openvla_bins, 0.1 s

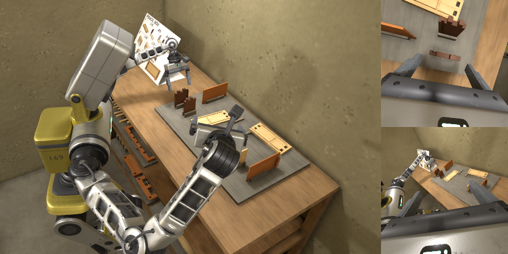R 72 -3 822, 4 -32 95, 98 19 2, 110. L -55 -213 1585, 18 92 35, -84 33 -44, 104. Base. Camera 1014, 5 -76 -65

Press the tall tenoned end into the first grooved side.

128 128 128 128 128 128 255 130 138 132 128 128 128 241 128 128 128
